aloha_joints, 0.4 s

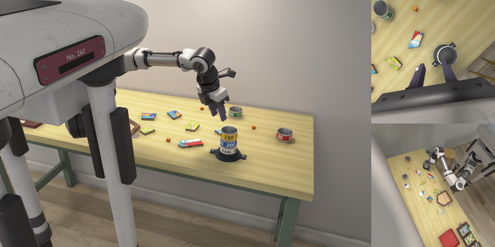R joints -30 94 79 127 -83 -87 117, 611 -254 153, 25 -20 -95, -56 -83 3, 40. Torso joints 608. Base. Camera -331 -491 663, 81 31 -49, 35 -94 -1
[-0.524, 1.636, 1.380, 2.213, -1.456, -1.514, 2.034, 0.36, 0.608, 0.000, 0.000, 0.000]

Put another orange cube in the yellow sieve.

[-0.659, 1.615, 1.397, 2.256, -1.459, -1.568, 1.857, 0.26, 0.609, 0.000, 0.000, 0.000]
